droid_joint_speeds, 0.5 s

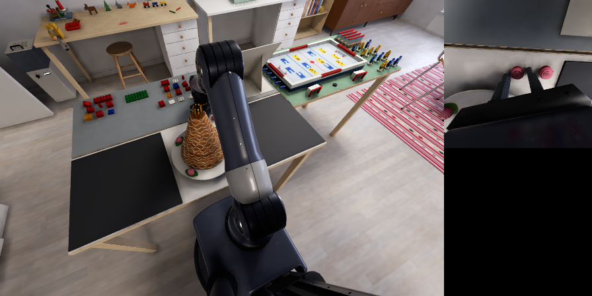R joints 3 56 70 0 55 -24, 597 -31 22, -1 0 -100, 35 -94 0, 38. Torso joints 482. Base. Camera 6 125 694, 50 -22 -84, -40 -92 0

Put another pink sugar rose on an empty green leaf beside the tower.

[0.00, 0.00, 0.00, 0.00, 0.00, 0.00, 0.71, 0.000, 0.000, 0.000, 0.000]
